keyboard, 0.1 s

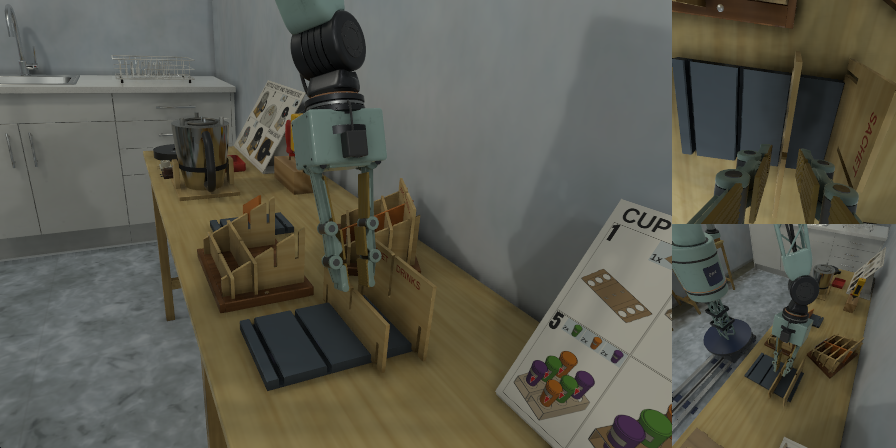R 41 331 622, 15 93 -33, 91 0 42, 30. Base. Camera 440, 2 38 93, 100 -4 0

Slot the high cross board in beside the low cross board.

> f8
